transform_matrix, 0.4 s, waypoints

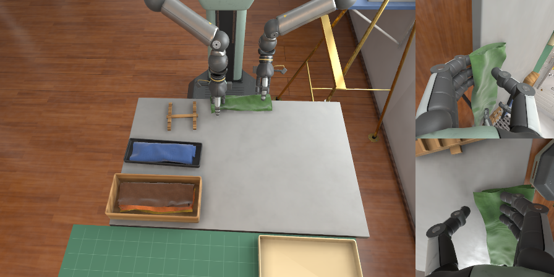R 602 -22 804, 16 0 -99, -99 0 -16, 52, tips 0 -36 145, 23 35 147, 0 34 146, -23 34 147. L 536 179 800, 68 -3 -74, 74 -1 68, 23, tips 0 21 145, 23 -21 146, 0 -20 147, -23 -21 147. Base. Camera 1456 16 1870, -54 -6 -84, -5 100 -4
right matrix: -0.003 -0.987 0.161 0.602 -1.000 0.002 -0.004 -0.022 0.004 -0.161 -0.987 0.804; gripper: 0.052; thumb: 0.000 -0.036 0.145; index: 0.023 0.035 0.147; middle: 0.000 0.034 0.146; ring: -0.023 0.034 0.147
left matrix: 0.030 0.737 0.675 0.536 0.999 -0.013 -0.031 0.179 -0.014 0.676 -0.737 0.800; gripper: 0.023; thumb: 0.000 0.021 0.145; index: 0.023 -0.021 0.146; middle: 0.000 -0.020 0.147; ring: -0.023 -0.021 0.147
base: 0.000 0.000 0.000

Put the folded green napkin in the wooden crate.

right matrix: -0.003 -0.987 0.163 0.602 -1.000 0.002 -0.004 -0.022 0.004 -0.163 -0.987 0.803; gripper: 0.053; index: 0.023 0.036 0.148; middle: 0.000 0.035 0.147; ring: -0.023 0.035 0.147
left matrix: 0.030 0.737 0.675 0.535 0.999 -0.013 -0.031 0.178 -0.014 0.676 -0.737 0.798; gripper: 0.007; thumb: 0.000 0.013 0.145; index: 0.023 -0.013 0.146; middle: 0.000 -0.010 0.147; ring: -0.023 -0.012 0.147
base: 0.000 0.000 0.001
